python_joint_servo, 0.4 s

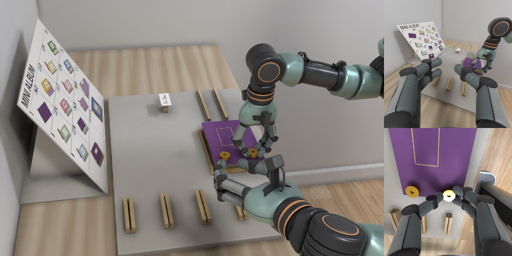R joints -13 -5 118 -5 -105 169, 342 -219 862, 0 0 -100, -99 -15 0, 15, tips 0 -17 145, 12 17 146, -12 15 146. L joints -1 5 106 79 -76 18, 474 41 1045, 28 -94 -20, -96 -29 0, 23, tips 0 21 145, 12 -20 146, -12 -19 146. Torso joints 812. Base. Camera 669 601 1554, -17 -79 -59, -98 19 3
right.servo_j([-0.222, -0.089, 2.057, -0.086, -1.833, 2.949])
right.gripper.move(0.015)
right.move_thumb(0.000, -0.017, 0.145)
right.move_index(0.012, 0.017, 0.146)
right.move_middle(-0.012, 0.015, 0.146)
left.servo_j([-0.018, 0.086, 1.845, 1.380, -1.323, 0.323])
left.gripper.move(0.023)
left.move_thumb(0.000, 0.021, 0.145)
left.move_index(0.012, -0.020, 0.146)
left.move_middle(-0.012, -0.019, 0.146)
torso.move(0.812)
base.move(0.000, 0.000, 0.000)

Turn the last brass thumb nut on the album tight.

right.servo_j([-0.222, -0.096, 2.058, -0.096, -1.832, 2.612])
right.gripper.move(0.022)
right.move_thumb(0.000, -0.020, 0.145)
right.move_index(0.012, 0.021, 0.146)
right.move_middle(-0.012, 0.019, 0.146)
